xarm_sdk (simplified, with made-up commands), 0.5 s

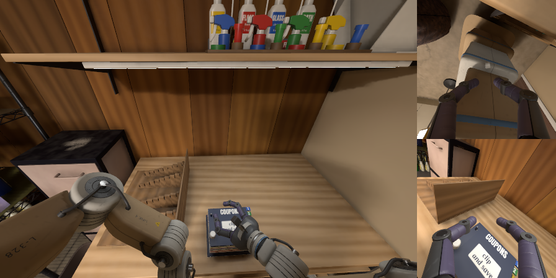R 390 -60 1017, 79 50 -36, 61 -72 33, 36, tips 0 -27 146, 0 26 147. L 168 47 826, -27 -11 -96, 40 -92 -1, 27, tips 0 22 146, 0 -22 147. Base. Head -2 32. Camera 105 -4 1504, 85 -3 -53, -3 -100 0
right.set_servo_cartesian([390.0, -60.1, 1017.2, 137.4, -60.6, 78.7])
right.set_gripper_position(246)
right.move_thumb(0.0, -26.8, 146.0)
right.move_index(0.0, 26.3, 146.9)
left.set_servo_cartesian([167.7, 47.1, 826.3, -179.7, 17.1, 23.4])
left.set_gripper_position(179)
left.move_thumb(0.0, 21.6, 145.6)
left.move_index(0.0, -21.6, 146.6)
base.move(0.0, 0.0, 0.0)
head.move(-1.9, 32.0)

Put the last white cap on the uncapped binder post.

right.set_servo_cartesian([389.9, -59.9, 1016.8, 137.4, -60.6, 78.7])
right.move_thumb(0.0, -27.3, 146.0)
right.move_index(0.0, 26.1, 147.0)
left.set_servo_cartesian([141.5, 31.6, 766.5, -179.8, 16.8, 23.5])
left.set_gripper_position(177)
left.move_index(0.0, -21.9, 146.6)
base.move(0.1, 0.1, 0.0)
head.move(-1.8, 32.1)
